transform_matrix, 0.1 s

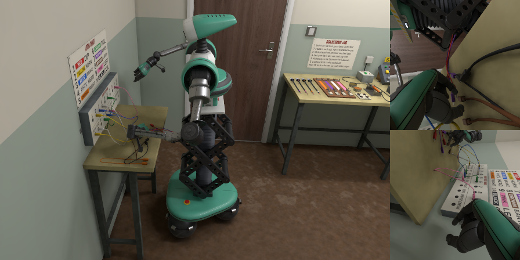R 480 -297 979, 75 0 -66, 0 100 1, 11, tips 15 29 124, 15 65 125, 6 44 74, -10 40 66, -22 39 60. L 370 185 822, 47 -58 -67, 78 62 0, 13, tips 16 -27 124, 15 -67 126, 6 -43 74, -10 -41 66, -21 -39 60. Base. Camera 35 1625 1768, 1 -85 -52, -100 -3 4
right matrix: -0.661 0.004 0.751 0.480 0.011 1.000 0.004 -0.297 -0.750 0.011 -0.661 0.979; gripper: 0.011; thumb: 0.015 0.029 0.124; index: 0.015 0.065 0.125; middle: 0.006 0.044 0.074; ring: -0.010 0.040 0.066; little: -0.022 0.039 0.060
left matrix: -0.417 0.781 0.465 0.370 0.518 0.625 -0.584 0.185 -0.747 -0.002 -0.665 0.822; gripper: 0.013; thumb: 0.016 -0.027 0.124; index: 0.015 -0.067 0.126; middle: 0.006 -0.043 0.074; ring: -0.010 -0.041 0.066; little: -0.021 -0.039 0.060
base: 0.000 0.000 0.000

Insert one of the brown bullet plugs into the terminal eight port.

right matrix: -0.661 0.004 0.751 0.479 0.011 1.000 0.004 -0.297 -0.750 0.011 -0.661 0.979; gripper: 0.010; index: 0.015 0.064 0.126; middle: 0.006 0.043 0.073; little: -0.021 0.039 0.060
left matrix: -0.417 0.781 0.466 0.370 0.519 0.625 -0.583 0.185 -0.746 -0.001 -0.666 0.815; thumb: 0.016 -0.027 0.125; little: -0.021 -0.039 0.059
